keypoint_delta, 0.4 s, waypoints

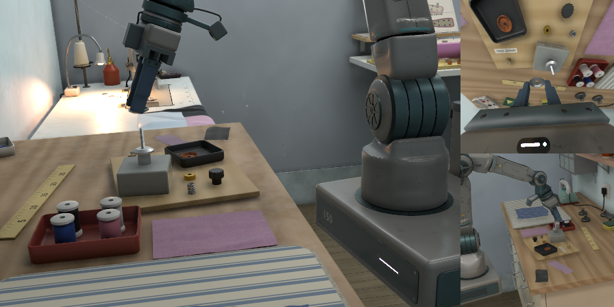R -154 174 853, -37 92 -11, 30 0 -95, 31. Camera 310, -1 30 96, 100 5 0

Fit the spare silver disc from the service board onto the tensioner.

R508500460503500503494500510
